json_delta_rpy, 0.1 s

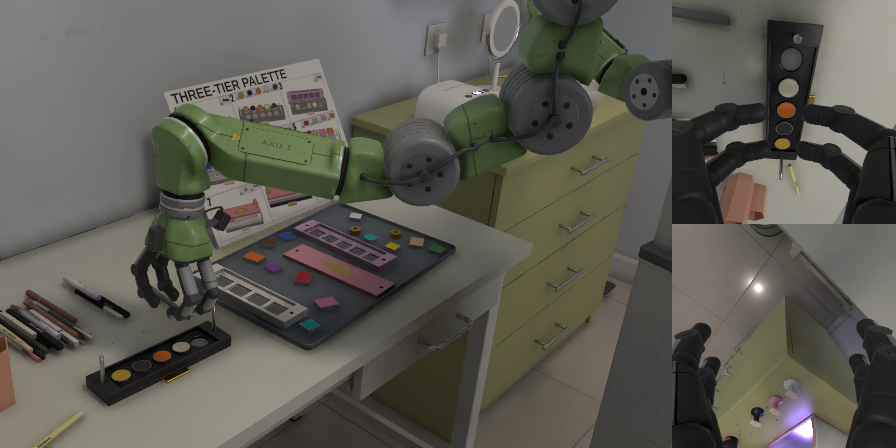R 435 -258 184, 0 0 -100, 60 80 0, 126, tips 18 -74 147, 18 74 147, -18 74 147, -18 -74 147. L 359 585 82, -3 13 -99, -98 -21 0, 27, tips 18 22 131, 18 -21 131, -18 -20 130, -18 20 130. Base. Camera -503 1012 695, 69 -57 -44, -61 -79 6

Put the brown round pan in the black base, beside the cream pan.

{"left": {"position": {"x": 10.5, "y": -16.4, "z": 2.4}, "rotation": {"roll": 0.0, "pitch": 0.0, "yaw": 3.7}}}
